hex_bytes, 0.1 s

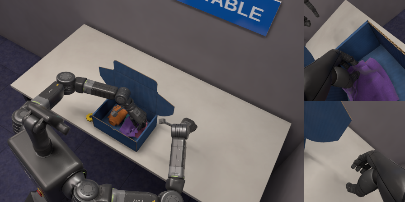R 217 1320 778, 3 100 6, 50 -7 86, 40, tips 14 19 124, 21 74 126, 4 74 125, -13 74 122, -27 77 110. L -23 1437 879, -2 100 6, -84 -5 54, 0, tips 19 -46 121, 28 -59 126, 3 -59 125, -13 -53 122, -27 -54 109. Base. Camera 2297, 3 81 59, 100 -4 0

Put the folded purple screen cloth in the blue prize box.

80080080080080080094B8008008008008008008008008008008008008008008008057DA8168207FB806FFF800800800800800800800800800800800800800800800800800800
